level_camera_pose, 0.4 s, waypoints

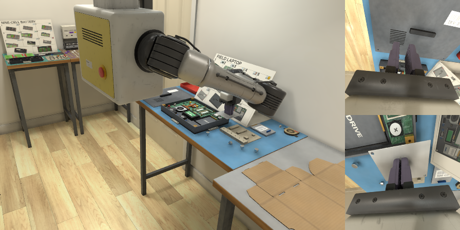R 290 542 1172, 0 100 0, 83 0 55, 2. L -77 499 1507, 0 100 0, 83 0 55, 15. Base. Camera 624, 1 44 90, 100 -3 0
R572635543500600500583500555002 L481625627500600500583500555015 B500500500

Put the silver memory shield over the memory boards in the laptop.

R554636564500600500583500555003
